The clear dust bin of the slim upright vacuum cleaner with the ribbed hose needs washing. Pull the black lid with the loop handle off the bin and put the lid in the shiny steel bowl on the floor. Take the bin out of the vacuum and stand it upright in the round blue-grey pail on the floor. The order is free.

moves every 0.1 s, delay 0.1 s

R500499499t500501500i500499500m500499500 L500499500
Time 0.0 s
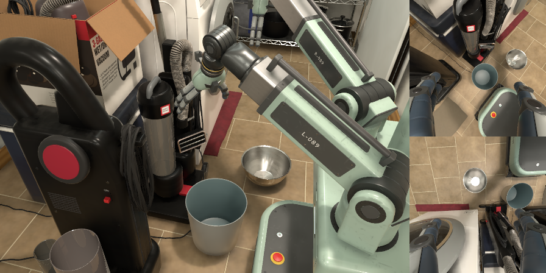C538 R552629571500600500475500403126t500425646i512574647m488574647e562579551 L498633458483590540592500539126t500575645i512426647m488426647e526589420

R497500497501501500500t500512500i500488500m500488500 L500499499
R493500493502504500500 L499500499
R483502484503509500500t500511499i500489499m500489499 L499501498
R472504473505515500500t500507499i500490499m500490499 L498501498
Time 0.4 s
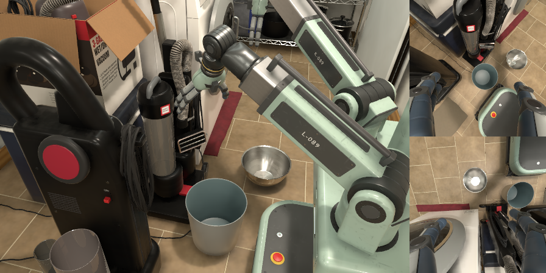C538 R551630570500600501473501404110t500436646i512563647m488563647e562579550 L498633458483590540592500539126t500575645i512426647m488426647e526589420

R462506464507519501500t500506500i500489500m500489500 L498502497
R456507458509521502500t500506500i500488500m500488500 L498502496
R451507456509522503500t500506500i500488500m500488500 L498502496
R449507455508522504500t500507500i500488500m500488500 L498502496
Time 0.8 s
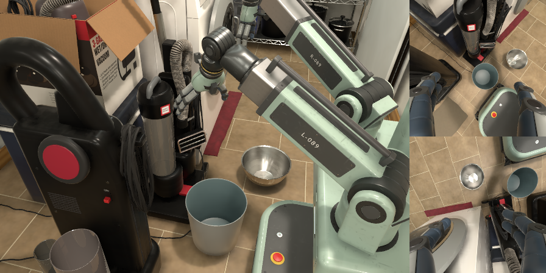C538 R539632559500600509454508412090t500443646i512550647m488550647e554581537 L498634457483590540592500539126t500575645i512426647m488426647e526590419

R446507455507521505500t500508500i500488500m500488500 L498502496
R445507456507521506500t500509500i500489500m500489500 L497502496
R444508457506521507500t500509500i500495500m500495500 L497502496
R443508458506521507500t500509500i500496500m500496500 L497502497
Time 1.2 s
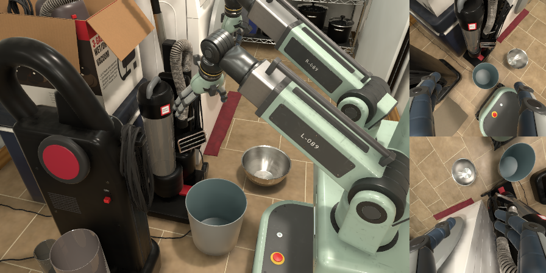C538 R521634544498598518433512427067t500453646i512537647m488537647e541584520 L497635456483590540592500539126t500575645i512426647m488426647e526590418

R443508459505521508500t500509500 L498502497
R442508460505521508500t500501500 L498502497
R441509463504521509500t500510499i500491499m500491499 L498502496
R441509466504521509500t500504500i500499500m500499500 L498502496
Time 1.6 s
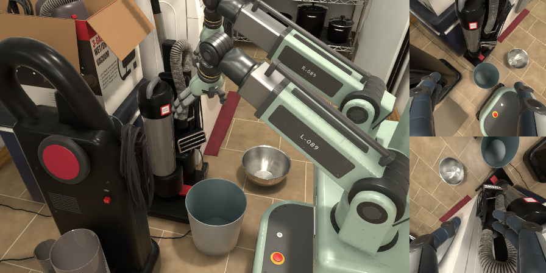C538 R503637531496597525417510445057t500460646i512534647m488534647e527587506 L496635455483590540592500539126t500575645i512426647m488426647e525591417

R441509469504522510500t500511498i500493499m500493499 L498502496
R442509472503522510500t500500501i500504500m500504500 L498502497
R444509475503522510500t500499500 L498502497
R445509479503522510500 L498502497
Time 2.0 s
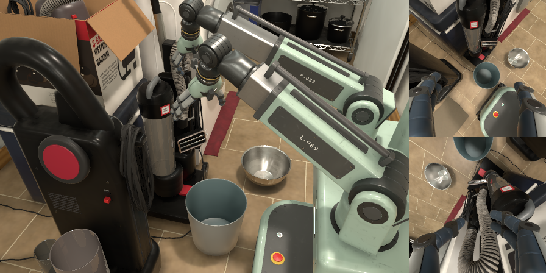C538 R483640522493595531405503468046t500468645i512531646m488531646e512590495 L495636454483590540592500539126t500575645i512426647m488426647e525592416

R446509482503522510500 L499502497
R447509485502522511500t500499500 L499502497
R448510488502522511500 L499501497
R449509490502521511500 L498501497
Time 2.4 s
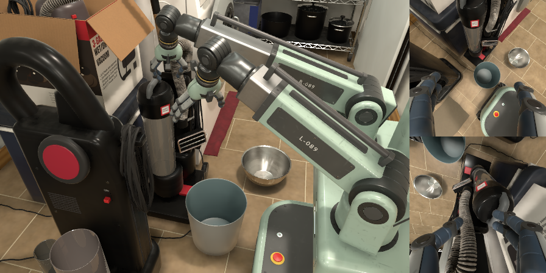C538 R466644516491593536401493492052t500465645i512534646m488534646e496593488 L495637453483590540592500539126t500575645i512426647m488426647e524593416

R453509493502520510500
R459507495501517509500 L499501498
R470505498501513507500
R479503499501509505500
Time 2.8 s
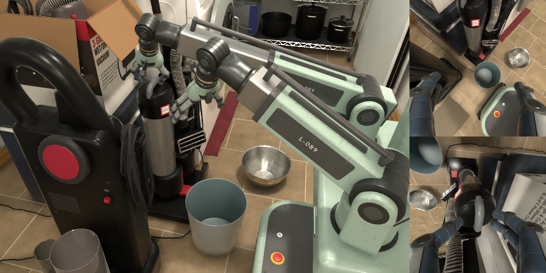C538 R451647514489591539403482514052t500465645i512534646m488534646e482596484 L494638452483590540592500539126t500575645i512426647m488426647e524593415

R488502499
hold
hold
R500499500
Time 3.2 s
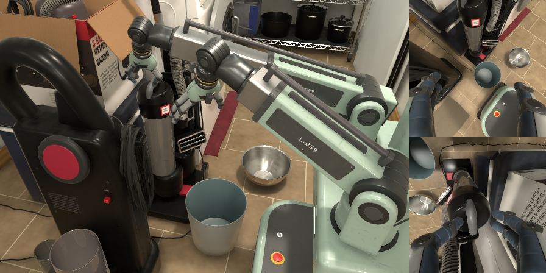C538 R447647513489591541404479520052t500465645i512534646m488534646e477598483 L494638452483590540592500539126t500575645i512426647m488426647e524593415

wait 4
R500498500
hold
hold
hold
R502501505t500505500i500495500m500495500
R504503511
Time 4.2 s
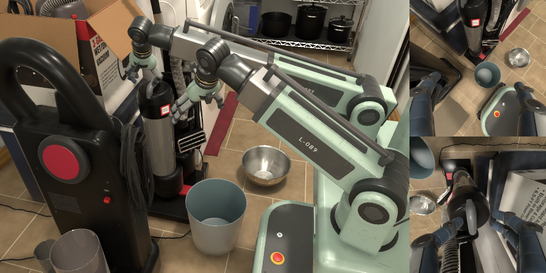C538 R447647514489591541404479520052t500465645i512534646m488534646e477597483 L494638452483590540592500539126t500575645i512426647m488426647e524593415

R506507520500501501500
R507511525t500503499
R508515529t500511498i500492499m500492499
R509517529500501500500t500504500i500498500m500498500
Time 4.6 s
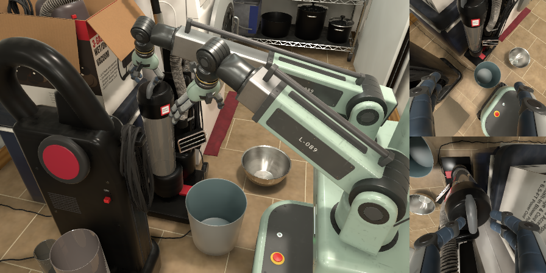C538 R448649519488590541404478520043t500470645i512530646m488530646e479599488 L494638452483590540592500539126t500575645i512426647m488426647e524593415

R508517525t500508498i500493499m500493499
R507515520500501500500t500495501i500503501m500503501
R505511513
R503508509500501500500t500493502
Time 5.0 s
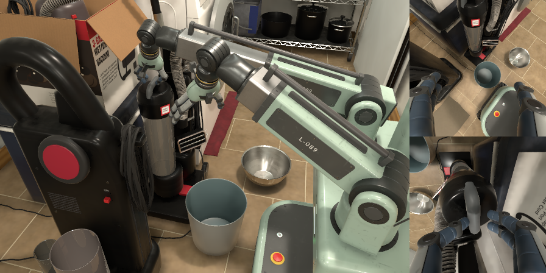C538 R451655527489591541405479521031t500476644i512525646m488524646e481604495 L495638452483590540592500539126t500575645i512426647m488426647e524593415

hold
R501501502t500499500
hold
hold
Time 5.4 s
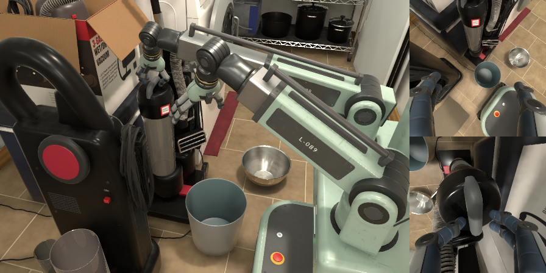C538 R451657529489591541405479522041t500470646i512528647m488528647e482606497 L495638452483590540592500539126t500575645i512426647m488426647e524593415

hold
Rt500505500i500495500m500495500
hold
Ri500495500m500495500
Rt500505500i500495500m500495500
Rt500505500i500495500m500495500
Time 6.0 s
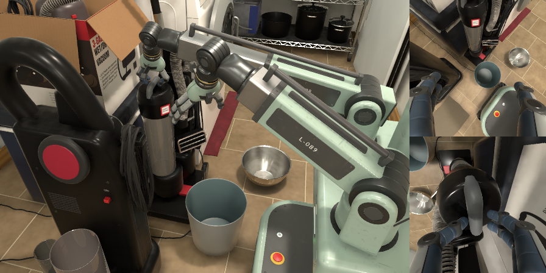C538 R451657529489591541405479522032t500475645i512524647m488524647e482606497 L495638452483590540592500539126t500575645i512426647m488426647e524593415

Ri500495500m500495500
Rt500499500i500495500m500495500
Ri500495500m500495500
Ri500495500m500495500
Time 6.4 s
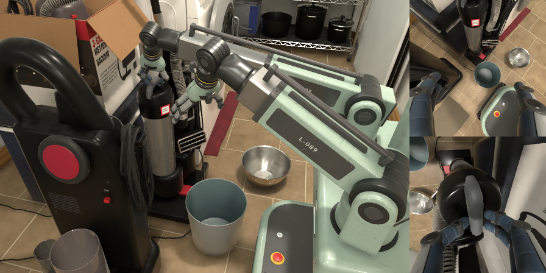C538 R452657529489591541405479522024t500477646i512519647m488519647e482606497 L495638452483590540592500539126t500575645i512426647m488426647e524593415

Ri500494500m500494500
Ri500494500m500494500
Rt500501499i500499499m500498499
Rt500515495i500490495m500489495
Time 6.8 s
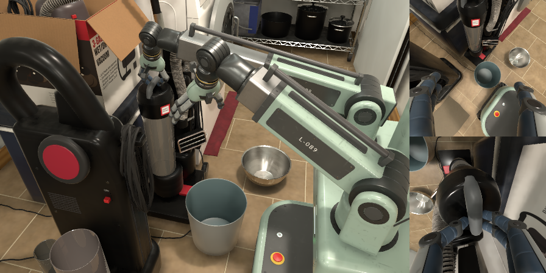C538 R451657529489591541405478522022t500476646i512514647m488514647e482606497 L494638452483590540592500539126t500575645i512426647m488426647e524593415

Rt500529487i500481490m500481490
Rt500536481i500473486m500474486
L500498499
Ri500473486m500474486
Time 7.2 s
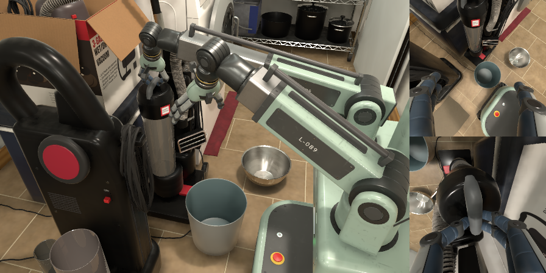C538 R451657530489591541405479522017t500479644i512513646m488512646e482606497 L494638452483590540592500539126t500575645i512426647m488426647e524593415

hold
Rt500533482 L500499500
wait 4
R500497499
hold
hold
Lt500502499i500498499m500498499
Lt500509495i500491496m500491496
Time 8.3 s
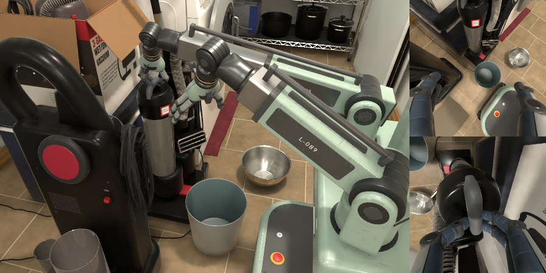C538 R451657529489591541405479522017t500479644i512513646m488512646e482606497 L494638452483590540592500539126t500575645i512426647m488426647e524593415

Lt500518488i500481489m500481489
Lt500524483i500476485m500476485
Lt500520484i500480485m500480485
Lt500511489
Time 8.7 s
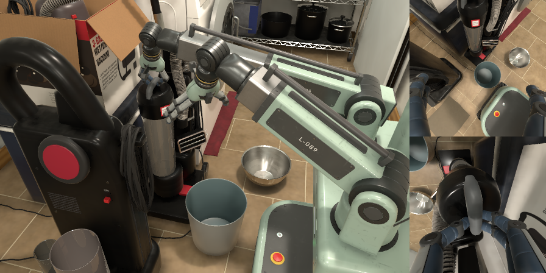C538 R451657529489591541405479522017t500479644i512513646m488512646e482606497 L494638452483590540592500539126t500595633i512406636m488406636e524593415

Lt500504495i500494495m500494495
hold
hold
R501495499 Lt500491509i500506504m500506504
R501491499 Lt500498502i500501501m500501501
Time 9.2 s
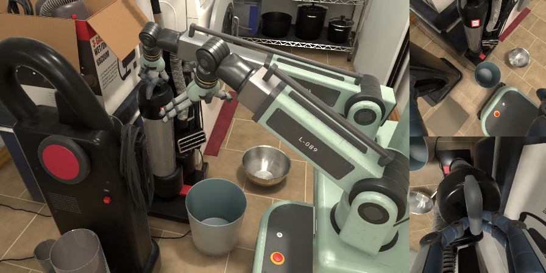C538 R451657529489591541405479522017t500479644i512513646m488512646e482606497 L494638452483590540592500539126t500601626i512398628m488398628e524593415

R501487499 Lt500493505i500506505m500506505
R500484500 Lt500495504i500505503m500505503
R500483500 Li500504502m500504502
R500481499 L500500500i500503501m500503501
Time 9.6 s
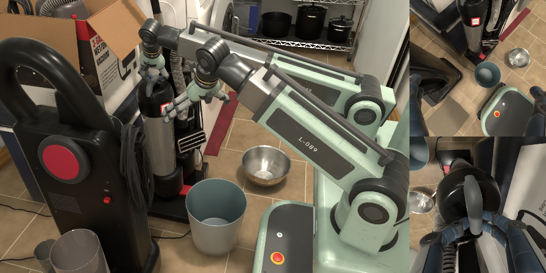C538 R451654529489591541405479522017t500479644i512513646m488512646e482604497 L494638452483590540592500539126t500594633i512404633m488404633e524593415

R500483498 L500503501502502500500i500504501m500504501
R500487496 L500506502504505499500t500497502i500501500m500501500
R499491493 L501511504506508499500t500486508i500509506m500509506
R499494490500499500500 L501515506508510499500t500500499i500502502m500502502
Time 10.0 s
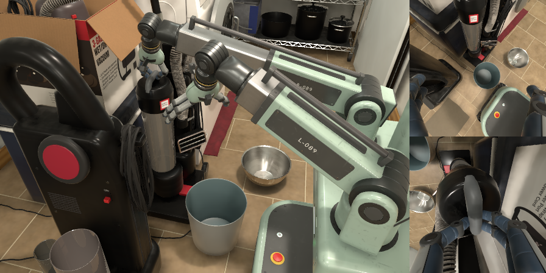C538 R451650529489591541405479522017t500479644i512513646m488512646e481600497 L494639452485589543593498537126t500591635i512408634m488408634e523594414

R498495485 L501520508511512499500t500503498i500501501m500501501
R499497481500498500500 L501523509513514498500
R501498475500498500500 L502526511516515498500
R504498469500497500500 L502527512518515499500
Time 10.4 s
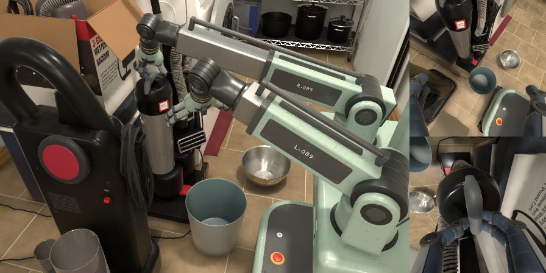C538 R451649524488591541405479521017t500479644i512513646m488512646e481599493 L495646456493584554597493523126t500591635i512410636m488410636e521601411

R509496464499497500500 L503527513520513500500
R515493462499496500500 L502527514521512501500
R523488461499495500500 L502527514522510501500
R530484461500494500500 L501526515523508501500
